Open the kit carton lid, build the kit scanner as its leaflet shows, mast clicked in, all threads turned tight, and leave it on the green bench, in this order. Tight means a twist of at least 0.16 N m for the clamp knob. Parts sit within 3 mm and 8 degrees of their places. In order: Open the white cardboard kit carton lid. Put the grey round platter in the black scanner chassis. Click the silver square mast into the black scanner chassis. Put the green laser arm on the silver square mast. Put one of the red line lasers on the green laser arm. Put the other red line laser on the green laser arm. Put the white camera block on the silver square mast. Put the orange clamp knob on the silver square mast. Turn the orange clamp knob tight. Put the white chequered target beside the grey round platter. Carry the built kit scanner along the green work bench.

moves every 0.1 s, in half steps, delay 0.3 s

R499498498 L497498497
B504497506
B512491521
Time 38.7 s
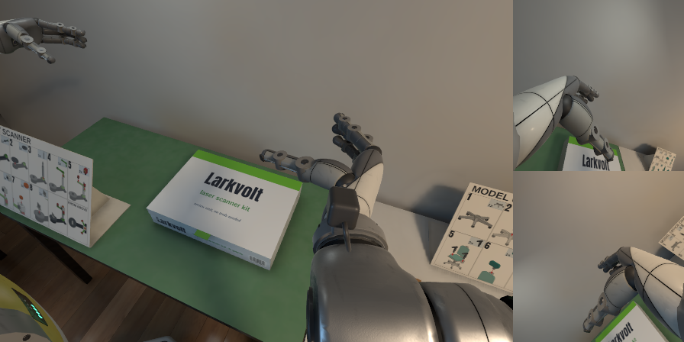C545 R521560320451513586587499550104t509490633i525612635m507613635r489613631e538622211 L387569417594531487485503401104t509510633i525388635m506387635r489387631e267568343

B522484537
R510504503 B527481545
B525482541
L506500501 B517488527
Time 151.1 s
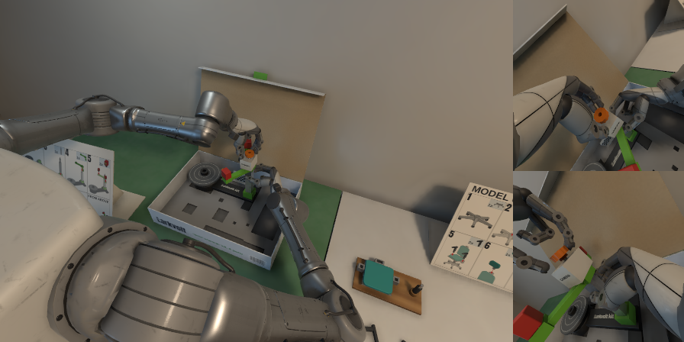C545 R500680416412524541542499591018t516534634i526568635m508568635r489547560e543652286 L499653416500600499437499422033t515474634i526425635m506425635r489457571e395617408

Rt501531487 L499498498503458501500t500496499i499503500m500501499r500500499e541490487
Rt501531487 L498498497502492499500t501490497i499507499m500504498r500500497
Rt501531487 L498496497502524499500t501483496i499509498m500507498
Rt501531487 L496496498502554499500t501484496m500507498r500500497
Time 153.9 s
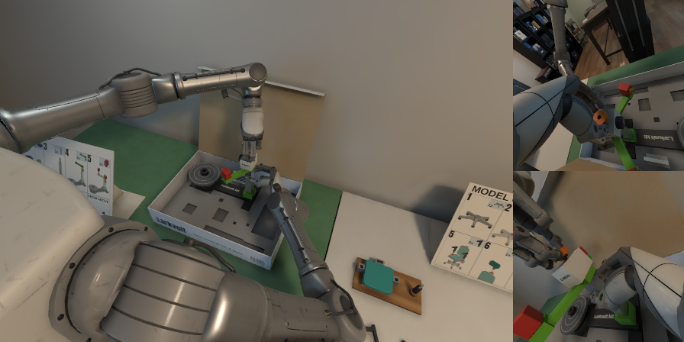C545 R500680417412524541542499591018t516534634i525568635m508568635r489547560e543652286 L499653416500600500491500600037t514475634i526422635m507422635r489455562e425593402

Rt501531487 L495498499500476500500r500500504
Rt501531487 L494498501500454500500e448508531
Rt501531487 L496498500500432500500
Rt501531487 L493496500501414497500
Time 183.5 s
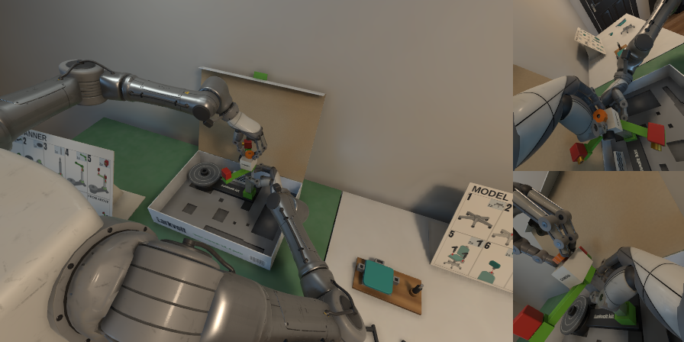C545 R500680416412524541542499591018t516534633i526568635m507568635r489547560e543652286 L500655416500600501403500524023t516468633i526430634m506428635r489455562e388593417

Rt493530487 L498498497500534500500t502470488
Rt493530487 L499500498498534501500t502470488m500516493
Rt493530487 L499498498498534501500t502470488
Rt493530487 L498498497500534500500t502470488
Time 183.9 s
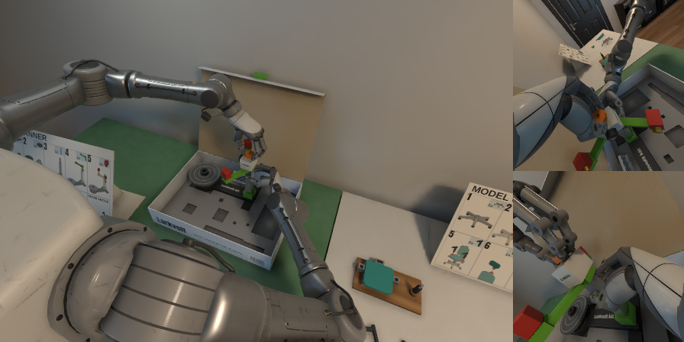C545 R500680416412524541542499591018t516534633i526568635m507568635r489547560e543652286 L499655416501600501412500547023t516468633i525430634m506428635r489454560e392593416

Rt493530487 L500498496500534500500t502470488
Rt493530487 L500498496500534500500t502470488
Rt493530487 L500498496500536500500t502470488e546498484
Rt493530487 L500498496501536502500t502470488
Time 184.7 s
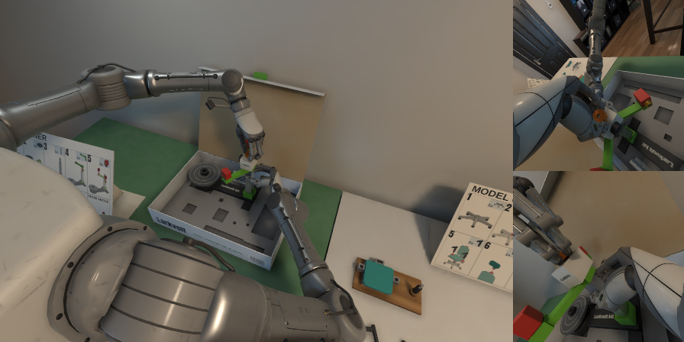C545 R501680416412524541542499591018t516534633i526568635m507568635r489547560e543652286 L499655417501600500445500584023t516468633i525430634m506428634r489454560e406594411

Rt493531487 Lt502470488
Rt493531487 L496498498500500500500t502470488
Rt493531487 Lt502470488
Rt493531487 Lt502470488
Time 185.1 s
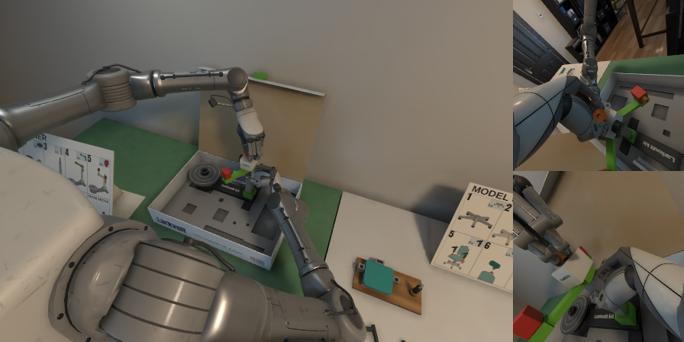C545 R501680416412524541542499591018t516534633i525568635m507568635r489547560e543652286 L499655417501600500450500586023t516468633i526430634m506429634r489454560e408594411

Rt493530487 Lt502470488
Rt493530487 Lt502470488
Rt493531487 L496498498500500500500t501470488
Rt493531487 Lt501470488
Rt493530487 Lt501470488
Rt493530487 Lt501470488
Rt493530487 Lt501480493i498508498m501510496
Rt493530487 Lt500495499i500502500m500503499
Rt493530487 Lt500501500i500499500m500499500
Rt492530487
Rt492530487 Li500499500m500499500
Rt492530487 Lt500500499i500499500
Rt492530487 Lt500503500i500496500m500497500
Rt492530487 Lt499508500i500493500m500492500r500502504
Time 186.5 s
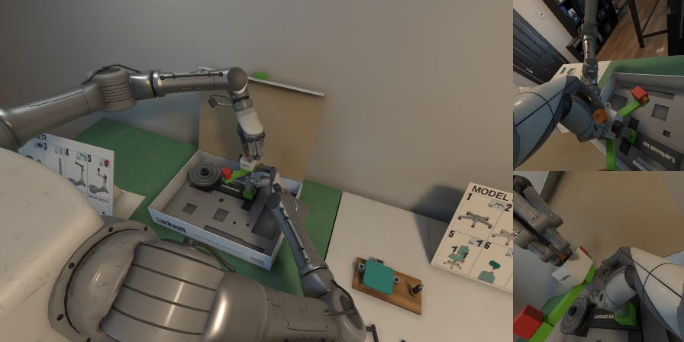C545 R501680416412524542543499591018t516534633i525568635m507568635r489547560e543652286 L499655417501600500449500586027t515471633i526427635m505426635r489454560e408594411

Rt492530487 Lt499508501i500493501m501492501r500501506
Rt492530487 Lt499505501m501496501r500501507
Rt492530487 L496492498i500499501r500501506
Rt492530487 L497476495500502500500r500501505
Rt492530487 L490466492502504499500t501497500i500503500m500503500r500501504
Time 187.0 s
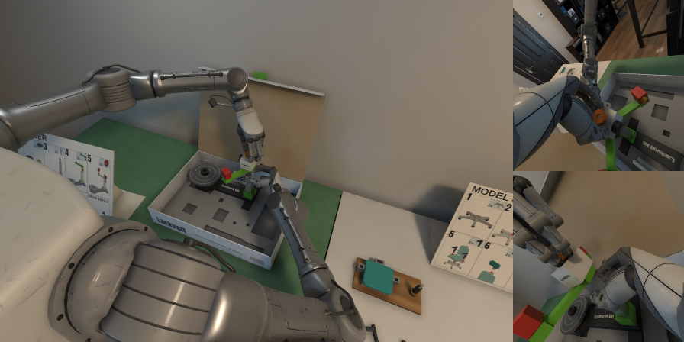C545 R501680416412524542543499591018t516534633i525568635m507568635r489547560e543652286 L499655417501600500449500586043t514479634i526420635m506419635r489455566e408594411

Rt492530487 L471472487503506498500t501493500i500506500m500506500
Rt492530487 L444486480507510496500t502491500i500506500m500509500
Rt492530487 L414506472510518494500t501496500i500506500m500506500
Rt492530487 L399522479514528489500t500497500i500506499m500506499e399510523
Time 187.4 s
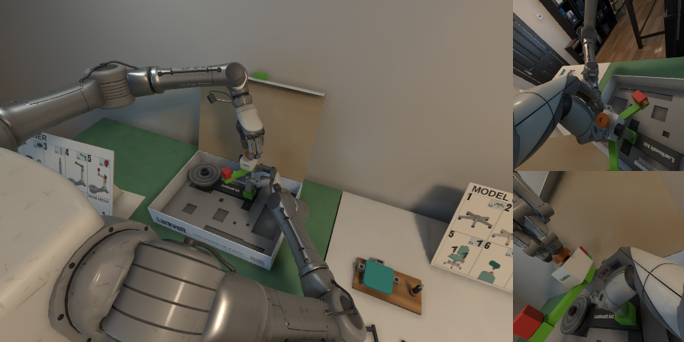C545 R501680416412524542542499591018t516534633i525568635m507568635r489547560e543652286 L497650415501600501451499587037t514476634i526423636m506422636r489456571e404592412

Rt491530487 L413526510522540482500t500497501i500505500m500504500
Rt491530487 L435524543529550478500t501497500
Rt491530487 L455522562532554479500t500495498i499503499m500503499r500500499
Rt491530487 L472532563528548481500t500499500i500500499m501500500r500500499
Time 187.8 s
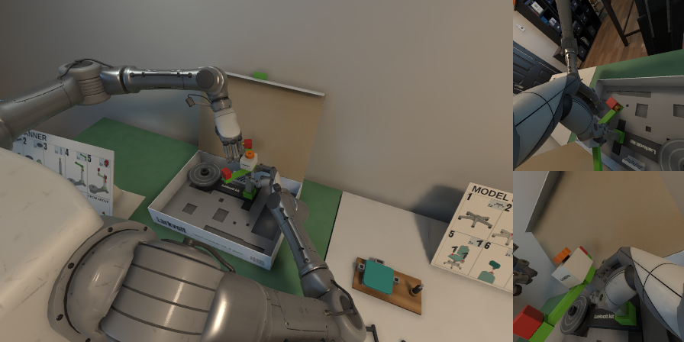C545 R501680416412524542543499590018t516534633i525568635m507568635r489547560e543652286 L479653413512598513470491595023t515470634i526430635m506430635r489456572e384594417

Rt491530487 L506562552521534488500i500499500r500501500
Rt491530487 L534592541514520492500r500500501
Rt491530487 L548604534510514494500e573548477
Rt491530487 L549602531509512495500
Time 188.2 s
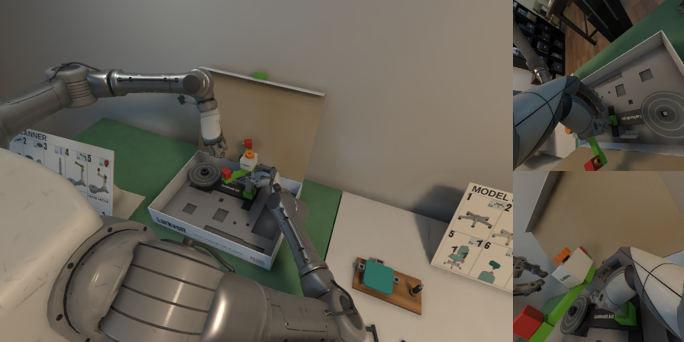C545 R500680416412524542543499590018t516534633i525568635m507568635r489547560e543652286 L475661427532592524500474597020t516468634i526432635m507432635r489457571e380598417

Rt491530487 L542590528509510495500m499500500
Rt491530487 L531576521507506496500
Rt491530487 L519556512506504499500
Rt491530487 L508536505
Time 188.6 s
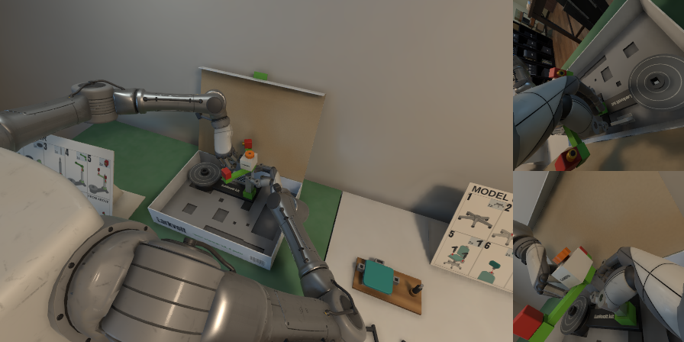C545 R501680417412524542542499591018t516534633i525568635m507568635r489547560e543652286 L486683434538589525509469595020t515468635i526431635m507431635r489457572e395609411

Rt491530487 L502518499503500498500
Rt491530487
Rt491530487 L496498498
Rt491530487
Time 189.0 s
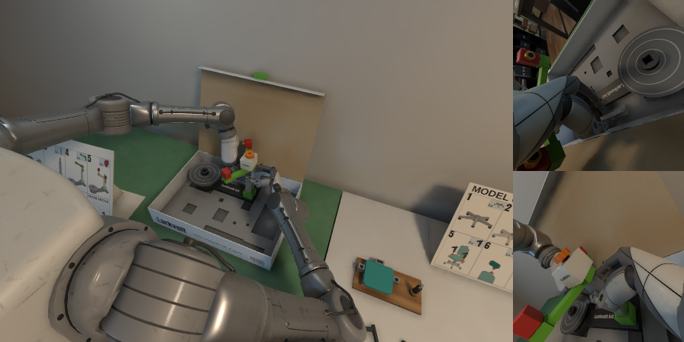C545 R501680416412524542542499591018t516534633i525568635m507568635r489547560e543652286 L489692436540588527510467594021t515468635i526431635m506431635r489457572e401613408

Rt491530487 L497502499
Rt491530487 L497516499
Rt491530487 L496528498
Rt491530487 L496532498500498500500
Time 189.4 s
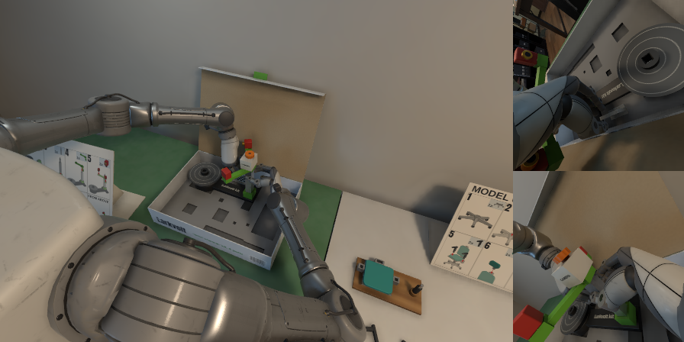C545 R501680416412524542543499590018t516534633i525568635m507568635r489547560e543652286 L489692437540588527510467594021t515468635i526431635m506431635r489457572e401613408

Rt491530487 L497528499
Rt491530487 L497522499
Rt491530487 L496518498t501496500i500502500m500503500
Rt491530487 Lt501494500i500505500m500505500
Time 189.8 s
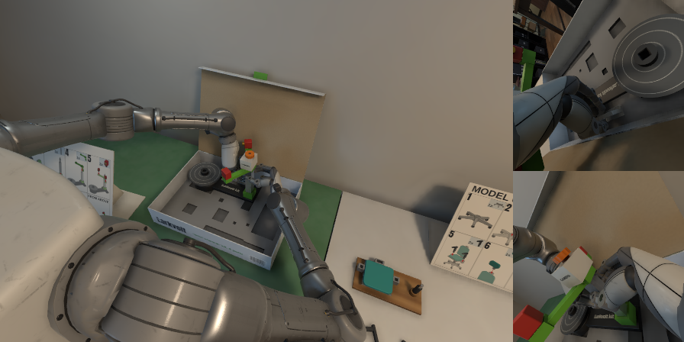C545 R501680416412524542543499591018t516534633i525568635m507568635r489547560e543652286 L489699437539588527510467594021t515468635i526431635m506431635r489457572e404617405

Rt491530487 Lt501494500i500505500m500505500
Rt491530487 Lt501494500i500505500m500505500
Rt491530487 Lt501495500i500505500m500505500
Rt491530487 Lt500499500i500505500m500501500
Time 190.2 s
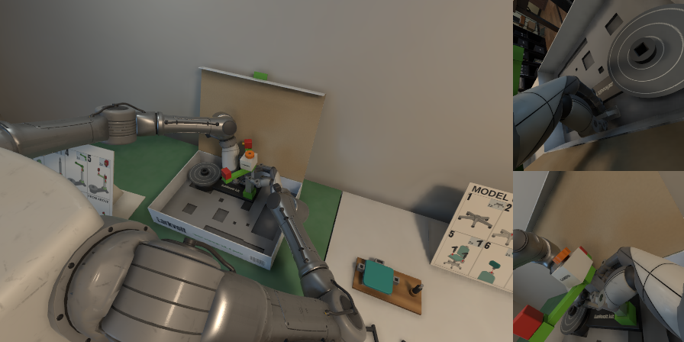C545 R501680416412524542543499591018t516534633i525568635m507568635r489547560e543652286 L489702437539588527509467594010t516462635i526436635m506436636r489457572e405618404

Rt491530487 Lt500497499i500501500m500502499
Rt491530487m500486493 Lt501489496i499503498m500505497r500500498
Rt491530487 Lt502483494i498506497m500508496r500500497
Rt491530488m499486494 Lt502481493i498509497m500509496r500500497
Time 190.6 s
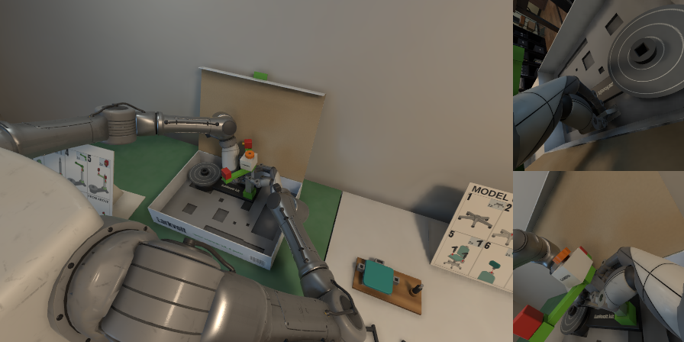C545 R501680416412524542543499590018t516534633i525568635m507568635r489547560e543652286 L489702437539588527509467594008t516462635i526438636m506437636r489457572e405618404

Rt491530487m499487494 L498494497t502483494r500500497
Rt491530487 L498480497500500500500t502483494m499509496r500500497
Rt491530487 L495464499500498500500t501483494r500500497e494478513
Rt491530487 L488446500497490499500t501484494r500500497
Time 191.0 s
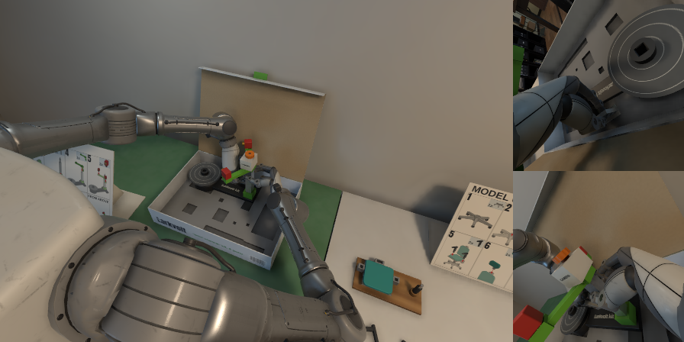C545 R501680416412524542542499591018t516534633i525568635m507568635r489547560e543652286 L489702436539588527510467594005t517459634i526438636m507437636r489456568e405618404

Rt491530487 L476434498493478497500t501485494r500499497
Rt491530487 L459420497487460494500t501485494i498509496r500499497
Rt491530487 L443420499481446492500t501485494r500499497
Rt491530487 L436440498479440492500t501485495
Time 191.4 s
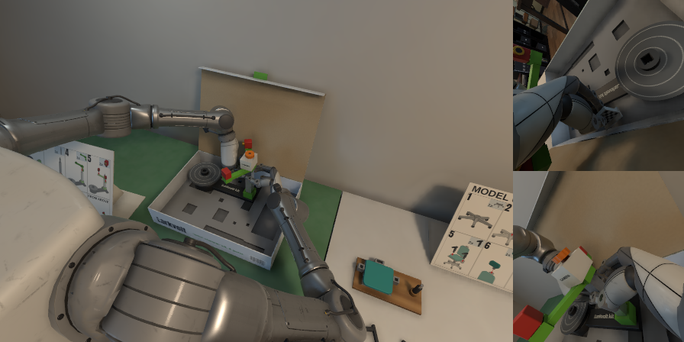C545 R501680416412524541542499591018t516534633i525568635m508568635r489547560e543652286 L487691437537588528502469595003t517458634i526438636m507438635r489456564e397613409

Rt491529487m498487494 L436466498478440490500t501485495r500499498e398500509
Rt491529487 L439484499478440490500t501486495
Rt491529487 L438494497479438492500t500485495r500498499
Rt491529488 L438498497479438492500t500485495
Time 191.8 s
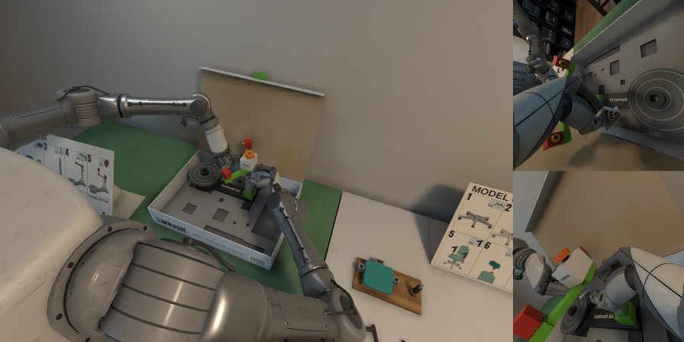C545 R501680416412524542543499590018t516534633i525568635m508568635r489547560e543652286 L474679437530590531460483590003t517458634i525438635m507439635r489455561e373610414

Rt491530488 L439498499479440489500t500485495i499509497
Rt491529488 L443500499480444491500t500485495
Rt491529488 L452504498484454493500t500485495
Rt491529488m499486494 L468510498490470494500t500486494
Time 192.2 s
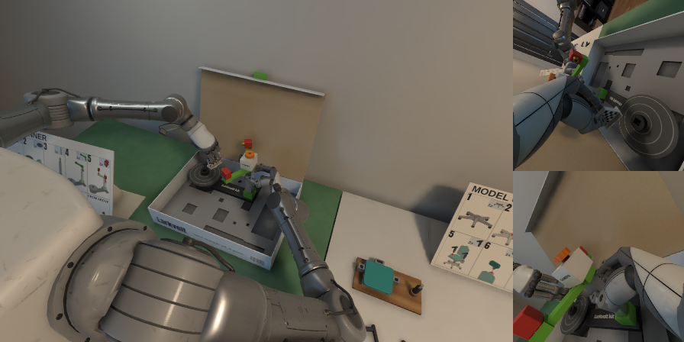C545 R501680417412524542543499590018t516534633i525568635m507568635r489547560e543652286 L461678437522593528423499564003t517458634i525438635m507438635r489453560e352613411

Rt491529488 L485514498496484498500t500486494
Rt491529488 L493510497t500486494
Rt491529488 Lt500486495
Rt491530488 L499500498t500486495
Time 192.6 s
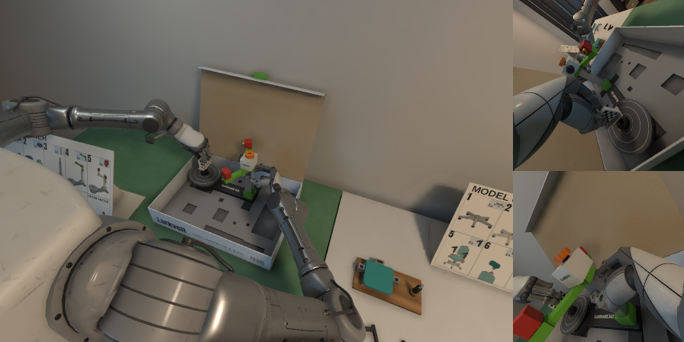C545 R500680417412524542543499590018t516533633i525568635m507568635r489547560e543652286 L454680436518595525410506543003t517458634i526438635m507439635r489453560e342617407

Rt491529488 Lt500486495
Rt491529488i499487495 Lt500485495
Rt491529488 L498502497505498504500t500485495
Rt491530488 L500508496509498507500t500485495
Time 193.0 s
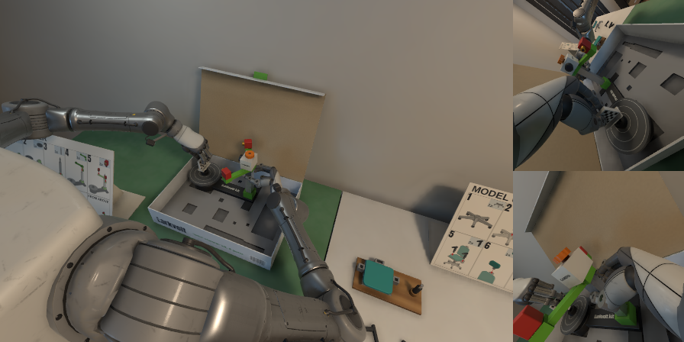C545 R500680417412524542543499590018t516533633i525568635m507568635r489547560e543652286 L454681436518595525410506542003t517458634i526438635m507439635r489453560e342617407

Rt491530488i498488496m499487494 L501508495509498507500t499486495
Rt491529488 L501508495508500505500t499486495
Rt491530488 L500508496t499486495
Rt491529488 L498508497t499486495
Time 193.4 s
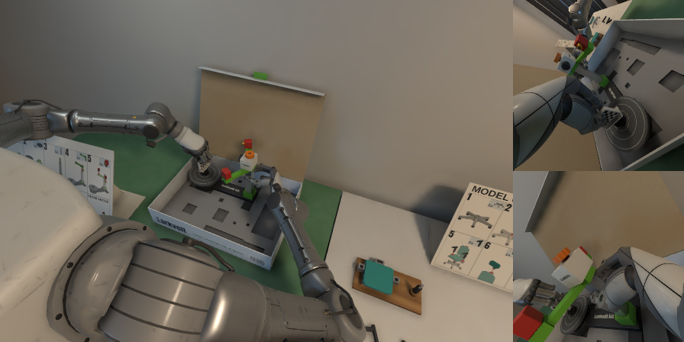C545 R500680417412524541543499591018t516533633i526568634m507568635r489547560e543652286 L454682436514594530409501541003t517458634i526438635m507439635r489453560e343618407

Rt491529488 L498508497t499486495
Rt491529488 L499508498t499486495
Rt491529488 L499506498t499486495
Rt491529488 L499506498t499486495
